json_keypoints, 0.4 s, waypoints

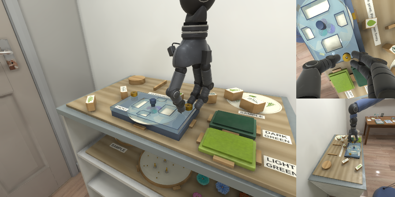R 692 -437 72, -1 1 -100, 94 -35 -1, 29, tips 0 -26 176, 15 26 178, -15 25 178. Camera 321 -587 276, 70 57 -43, 61 -79 -5
{"arm": {"points": [692.8, -437.7, 192.0, 669.0, -428.3, 72.2, 715.2, -445.5, 71.9], "thumb": [0.0, -26.5, 175.9], "index": [15.2, 25.8, 177.8], "middle": [-15.2, 24.8, 177.5]}}

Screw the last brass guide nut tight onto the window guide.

{"arm": {"points": [693.7, -439.9, 192.3, 669.7, -449.8, 72.4, 717.1, -429.4, 72.3], "thumb": [0.0, -27.8, 176.2], "index": [15.2, 26.9, 178.0], "middle": [-15.2, 26.2, 177.8]}}
